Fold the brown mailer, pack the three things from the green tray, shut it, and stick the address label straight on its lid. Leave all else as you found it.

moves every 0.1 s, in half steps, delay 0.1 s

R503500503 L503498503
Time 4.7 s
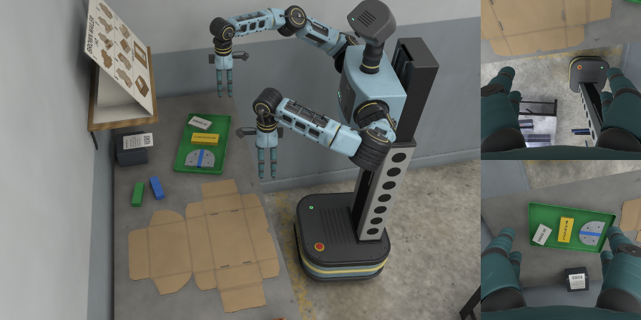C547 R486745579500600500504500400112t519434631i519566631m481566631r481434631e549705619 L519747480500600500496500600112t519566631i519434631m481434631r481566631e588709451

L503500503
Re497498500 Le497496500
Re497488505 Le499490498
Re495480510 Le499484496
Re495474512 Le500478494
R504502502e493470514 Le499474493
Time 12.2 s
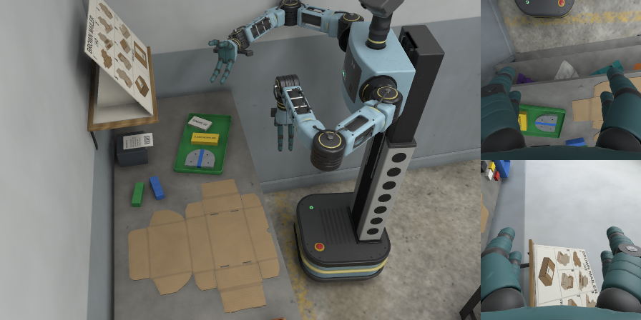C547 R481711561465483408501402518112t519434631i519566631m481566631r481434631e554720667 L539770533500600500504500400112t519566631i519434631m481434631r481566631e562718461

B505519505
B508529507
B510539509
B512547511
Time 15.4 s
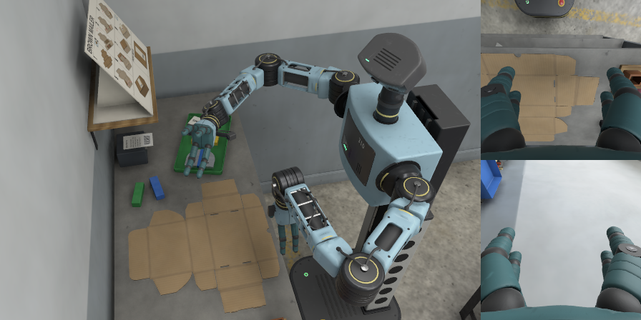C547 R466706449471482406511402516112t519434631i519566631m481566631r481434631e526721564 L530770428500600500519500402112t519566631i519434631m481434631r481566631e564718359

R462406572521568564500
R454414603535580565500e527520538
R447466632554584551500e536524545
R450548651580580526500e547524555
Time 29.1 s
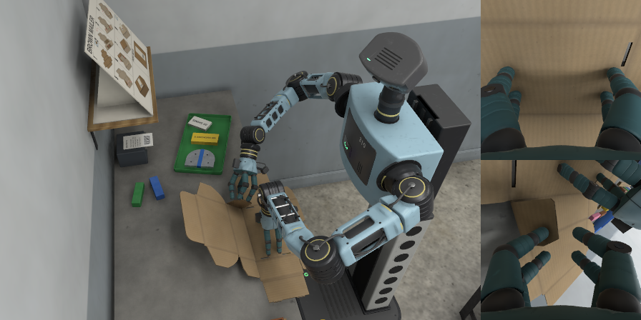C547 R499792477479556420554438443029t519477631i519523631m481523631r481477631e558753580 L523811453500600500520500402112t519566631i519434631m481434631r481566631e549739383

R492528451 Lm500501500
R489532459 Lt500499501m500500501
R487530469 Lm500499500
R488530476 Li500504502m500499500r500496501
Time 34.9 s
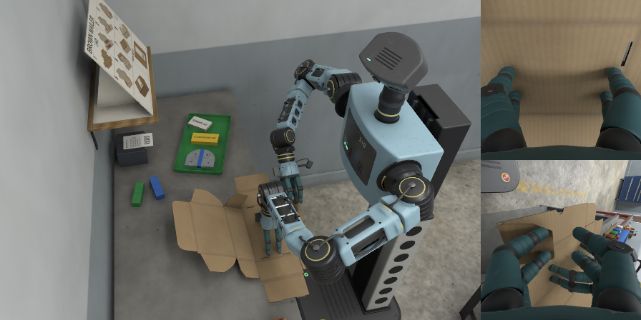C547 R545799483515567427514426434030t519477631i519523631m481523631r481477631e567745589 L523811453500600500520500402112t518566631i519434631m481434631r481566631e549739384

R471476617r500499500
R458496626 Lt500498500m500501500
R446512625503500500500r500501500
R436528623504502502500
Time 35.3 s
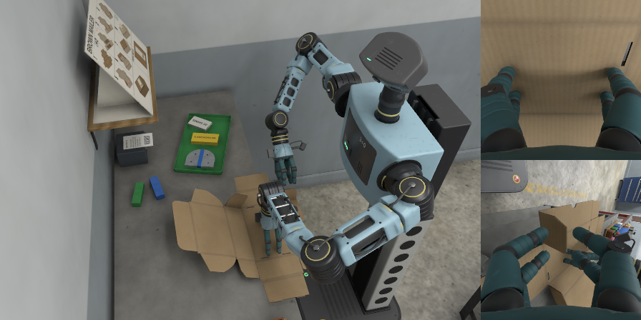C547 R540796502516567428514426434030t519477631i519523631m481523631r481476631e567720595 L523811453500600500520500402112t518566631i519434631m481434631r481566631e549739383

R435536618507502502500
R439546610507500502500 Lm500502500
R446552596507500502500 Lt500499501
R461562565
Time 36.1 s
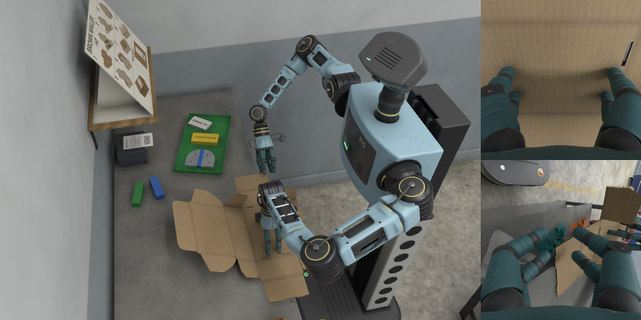C547 R526813527515570430514429431030t519477631i519523631m481523631r481477631e567725595 L523811453500600500519500402112t519566631i519434631m481434631r481567632e549738383

R509518458 Lr500497501
R507506465 Lt500498501
Lr500497500
hold
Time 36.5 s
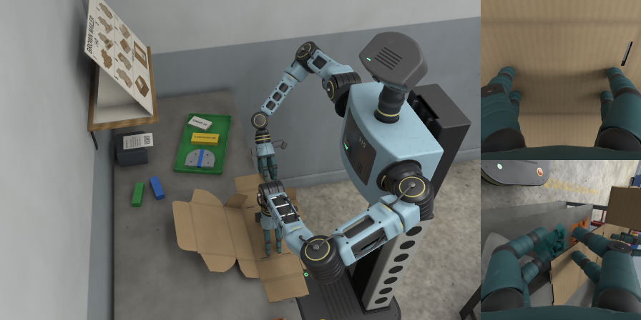C547 R527815521515570431514429431030t519477631i519523631m481523631r481477631e567729594 L523811453500600500519500402112t519566631i519434631m481434631r481566632e549738384

R502500496
hold
hold
Lr500498501
Li500503502
R503500497m500500501
Lm500502501
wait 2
R500480500 Li500504501
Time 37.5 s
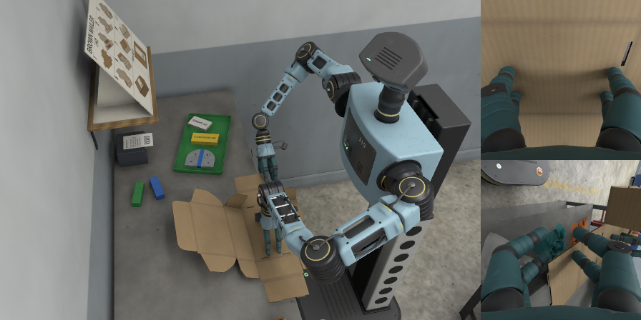C547 R527815521514570431514429431030t519477631i519523631m481523632r481477631e567729594 L523811453500600500519500402112t519566631i519434632m481434631r481566631e549738383

R500458500
R500438500
R500430494m500500499
R495422485
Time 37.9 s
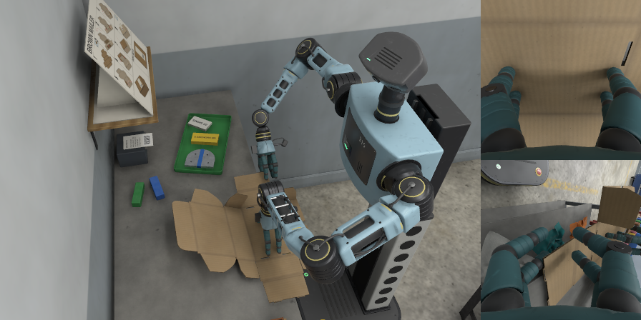C547 R527810521514571431514429431030t519477631i519523631m481523632r481477631e567724595 L523811453500600500519500402112t519566631i519434631m481434631r481566631e549738383

R486414475 Li500503501
R481406459
R478404443
R479406426
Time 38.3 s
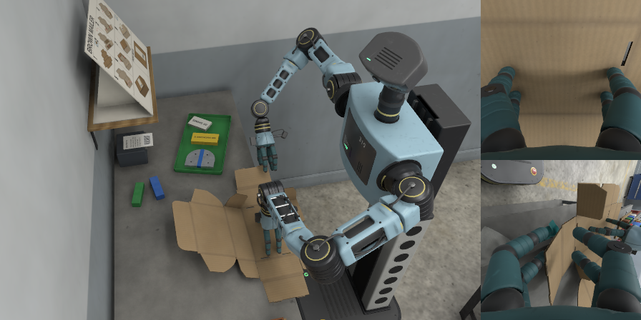C547 R525795517514571431514429431030t519477631i519523631m481523631r481476631e567714595 L523811453500600500520500402112t519566631i519434631m481434631r481566631e549738383

R480412412
R482424399
R484438392t500501500r500502500
R493454387
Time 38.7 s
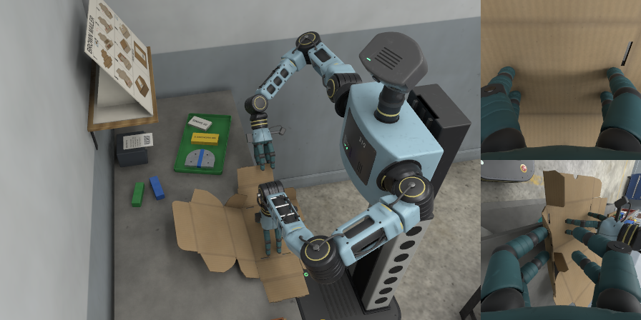C547 R522781503515571431515429431030t519476631i519523631m481523631r481476631e564727593 L523811453500600500520500402112t519566631i519434631m481434631r481566631e549738383

R505468388
R514484396t500501500
R516494410
R514500433
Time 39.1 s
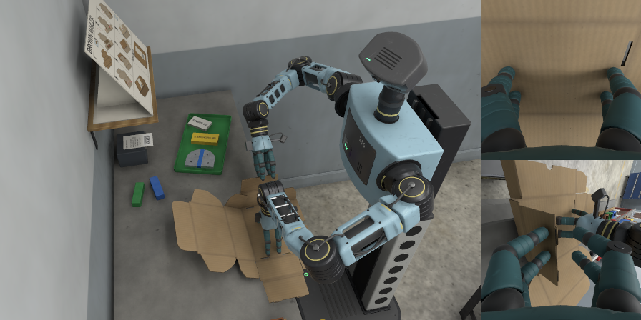C547 R522776485515571431514429431029t519477631i519523631m481523631r481477631e556744585 L522811453500600500520500402112t519566631i519434631m481434631r481566631e549738384

R509502464
R497500518
R489500573r500502499
R487510614r500501499
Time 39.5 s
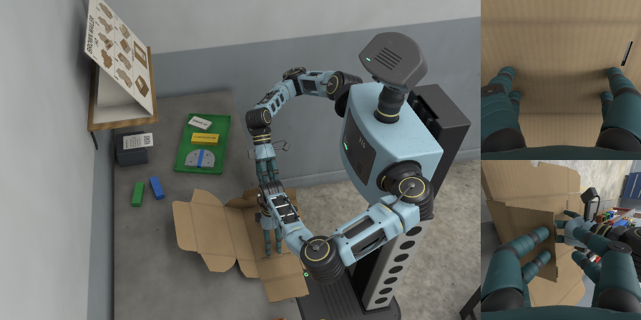C547 R523776482515571431514429431029t519477631i519523631m481523631r481477631e557744585 L522811453500600500520500402112t519566631i519434631m481434631r481566631e549738384

R493524630 Li500504501
R503544626r500499500 Lt499499500
R509558616
R512562595 Lr500497501
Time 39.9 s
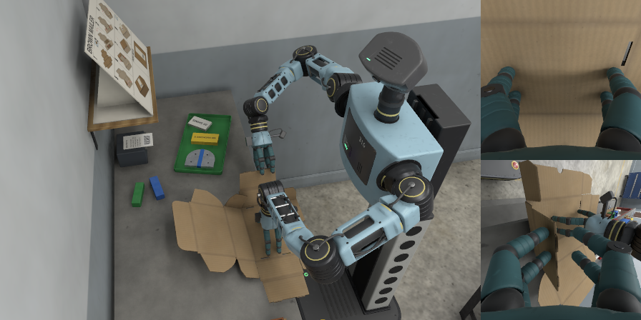C547 R521779500515570430514429431029t519477631i519523631m481523631r481478630e564728593 L523811453500600500520500402112t519566631i519434631m481434631r481566631e549739383

R511554575
R505526567e507446499 L502498496
R496490564e512440498 L502482496t500498501e496488498
R494438542e518420493 L502454496e495474494
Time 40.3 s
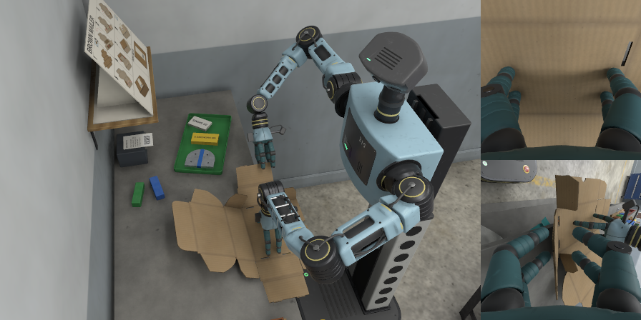C547 R523788514515570430514429431029t519477631i519523631m481523631r481478631e566712595 L523811453500600500520500402112t518566631i519434631m481434631r481566631e549739383

R500400516 L502430499t500500501i500501501r500499501e492462491
R506410498 L504440499t500501500i500498500m500499500r500501500
L504464499i500497499r500502499
hold
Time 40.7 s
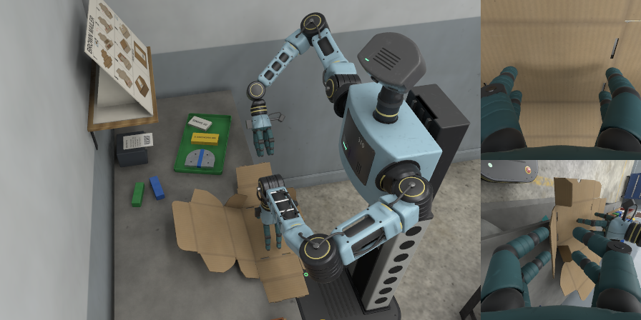C547 R522775519514571431514430431029t519477631i519523631m481523631r481478631e570697593 L523802453500600500520500402112t518565632i519436632m481435632r481564632e548733382

hold
hold
hold
hold
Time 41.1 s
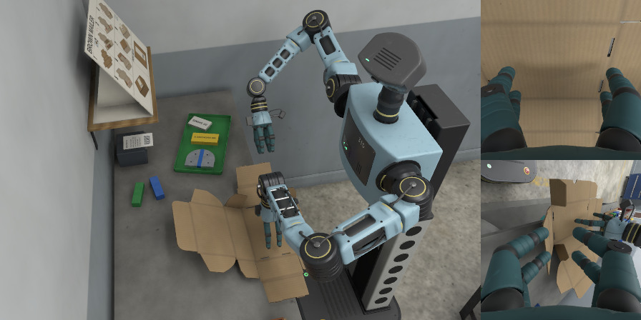C547 R522774519515571431514429431029t519477631i519523631m481523631r481478631e570697593 L522801453500600500520500402112t518566632i519434631m481434632r481566631e548733382

hold
R504498499 L503498495
R504498499 L503498492
hold
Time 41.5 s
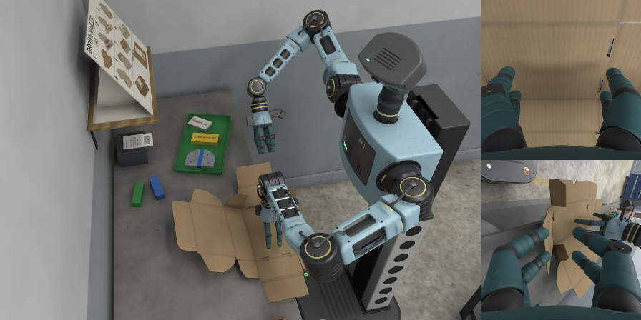C547 R522774519515571431514429431029t519477631i519523631m481523631r481478631e570697593 L523801453500600500520500402112t518566632i519434631m481434632r481566631e548733382

hold
R503498497
hold
hold
R493502482511498504500t500490500i500510500m500510500r500490500 L505488488504500502500t501491499i500510500m500510499r500490500
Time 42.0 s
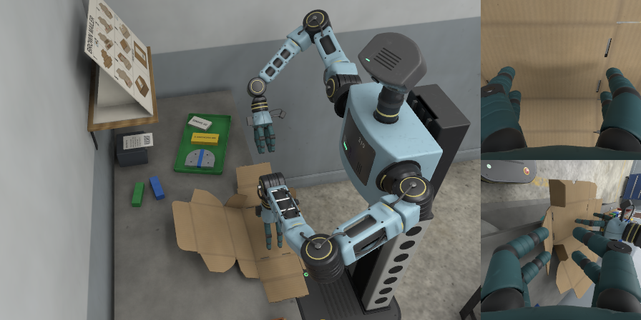C547 R523774519515571431514429431029t519477631i519523631m481523631r481478631e570697593 L523801452500600500520500402112t518566632i519434631m481434632r481566631e549733381

R484506466522498505500t500478500i500522500m500521500r500478500e471542503 L509478477510498502500t501488499i500512500m500512499r500488500
R478510453529498507500t500468500i500532500m500532500r500468500e465590509 L511468470513498502500t500490499i500512500m500510499r500488500
R476510450532500507500t500472500i500529500m500529500r500470500e471676509 L511466464515498503500t500489500i500511500m500511500r500489500
R475508437536504509500t500483499e462748480 L512458456518500503500t500487500i500511500m500512500r500489500
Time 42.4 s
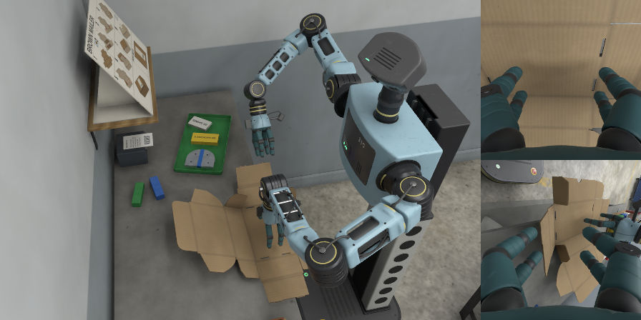C547 R521775515515577438517436425067t519457632i519541632m481541632r481460631e567703594 L524798449499600504520504402094t519555631i519445631m481444631r481555631e551732376

R478504416542506512500e427756430 L513450444522500505500t500488500i500511500m500512500r500489500
R489498388549504514500 L504454428527502513500t500488500i500511500m500511500r500489500
R503494368549502514500e362638357 L494470413531506524500t500488500i500511500m500512500r500489500
R515504364547500515500i500501500e366584349 L481488403536508533500t500488500i500511500m500512500r500489500
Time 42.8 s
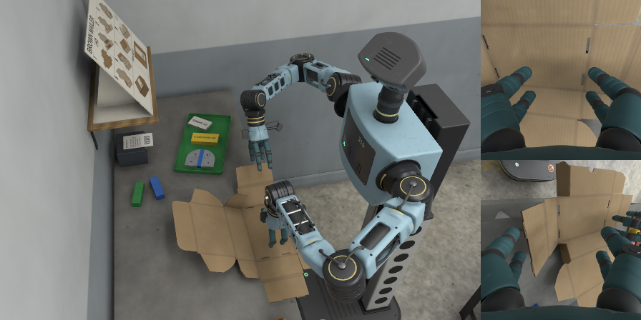C547 R517777504511589455518454413102t519440631i519559631m481559631r481440631e558741587 L525791442496599516520516403067t519540631i519457631m481457631r481543631e561729364

R520522372544500515500e385548351 L474498401535510538500t500488500i500511500m500512500r500488500
R522546387542500512500e406524362 L469504403535512541500t500495500i500512500m500512500r500488500
R518566398538500510500e421504370 L469506403535512541500t500495500i500510500m500505500r500493500
R516580410535500510500e439498386 L467508402535512541500t500496500i500506500m500506500r500494500
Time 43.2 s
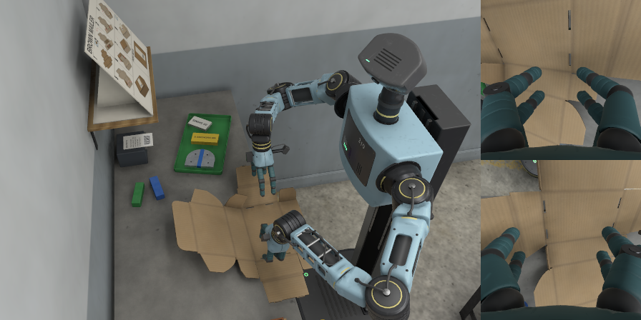C547 R519782480504598483520482404104t519440631i519560631m481560631r481440631e534752557 L520790424476589539507541409039t519527631i519471632m481472631r481528632e587727348

R510586423529500509500 L465506401535510541500t500498499i500503499m500504499r500496499
R509588443521498506500 L465508404535510544500t500492498i500512497m500514497r500487497
R507588462 L463510408535508544500t500498500i500503499m500503499r500497499
R506586482 L463520429527506538500t500501501i500499501m500499501r500501501
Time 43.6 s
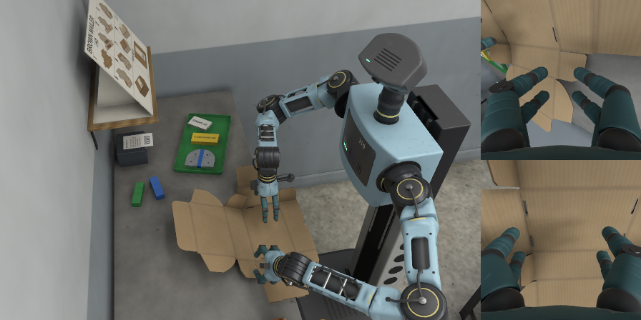C547 R521794469500600499520499402104t519440631i519560631m481560631r481440631e529753545 L514791411463574556493558419029t519522630i519477631m481478631r481522631e599726345

R505580493 L462530459518504527500i500496501r500504501
R503564500 L464540491509502516500m500497501
R504548502 L465548514
R501532502 L467554526
